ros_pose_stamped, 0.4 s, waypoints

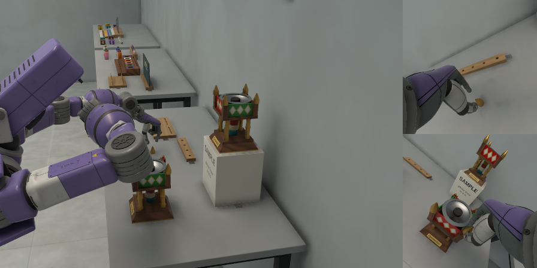R 457 39 206, 2 0 -100, 100 -5 2, 5, tips 15 34 124, 16 63 125, 7 45 63, -10 42 56. L 668 506 63, 0 0 -100, -98 -22 0, 17, tips 15 -25 124, 15 -69 125, 7 -44 74, -10 -40 66. Base. Camera 159 -1123 833, 38 83 -40, 91 -41 2
right_pose: {position: {x: 0.4573, y: 0.0388, z: 0.2063}, orientation: {x: 0.725, y: 0.689, z: 0.006, w: 0.009}}
right_gripper: {position: 0.0050}
right_thumb: {thumb_x: 0.0152, thumb_y: 0.0341, thumb_z: 0.1236}
right_index: {index_x: 0.0161, index_y: 0.0635, index_z: 0.1248}
right_middle: {middle_x: 0.0066, middle_y: 0.0447, middle_z: 0.0631}
right_ring: {ring_x: -0.0099, ring_y: 0.0425, ring_z: 0.0559}
left_pose: {position: {x: 0.6678, y: 0.5058, z: 0.0630}, orientation: {x: 0.779, y: -0.626, z: 0.000, w: 0.000}}
left_gripper: {position: 0.0168}
left_thumb: {thumb_x: 0.0147, thumb_y: -0.0247, thumb_z: 0.1240}
left_index: {index_x: 0.0147, index_y: -0.0690, index_z: 0.1251}
left_middle: {middle_x: 0.0065, middle_y: -0.0440, middle_z: 0.0742}
left_ring: {ring_x: -0.0098, ring_y: -0.0400, ring_z: 0.0655}
base: {forward: 0.0000, left: 0.0000, turn_left: 0.000}

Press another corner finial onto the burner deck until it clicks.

right_pose: {position: {x: 0.4564, y: 0.0380, z: 0.1967}, orientation: {x: 0.725, y: 0.689, z: 0.007, w: 0.015}}
right_gripper: {position: 0.0000}
right_thumb: {thumb_x: 0.0169, thumb_y: 0.0509, thumb_z: 0.1174}
right_index: {index_x: 0.0180, index_y: 0.0466, index_z: 0.1189}
right_ring: {ring_x: -0.0098, ring_y: 0.0423, ring_z: 0.0561}
left_pose: {position: {x: 0.6679, y: 0.5057, z: 0.0630}, orientation: {x: 0.779, y: -0.626, z: 0.000, w: 0.000}}
left_gripper: {position: 0.0167}
left_thumb: {thumb_x: 0.0146, thumb_y: -0.0248, thumb_z: 0.1240}
left_index: {index_x: 0.0145, index_y: -0.0688, index_z: 0.1250}
left_middle: {middle_x: 0.0065, middle_y: -0.0441, middle_z: 0.0745}
left_ring: {ring_x: -0.0098, ring_y: -0.0398, ring_z: 0.0648}
base: {forward: 0.0000, left: 0.0002, turn_left: 0.000}
